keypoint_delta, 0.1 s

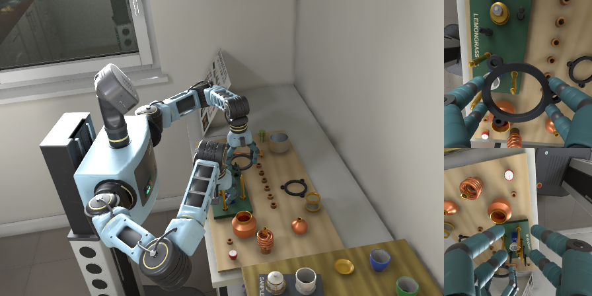R -74 850 973, 1 94 34, -100 0 1, 31, tips 19 -24 131, 19 23 131, -19 23 131, -19 -22 131. L -2 922 1238, 1 100 1, 97 -2 25, 75, tips 19 43 131, 19 -48 131, -19 -48 131, -19 43 131. Base. Camera 1110, -4 57 82, 100 8 0

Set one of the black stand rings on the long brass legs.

R500500500505500500496500500i500500500m500500500r500501500 L461518479481504481507498501t499485499i500527498m500527498r500476498 B500500500
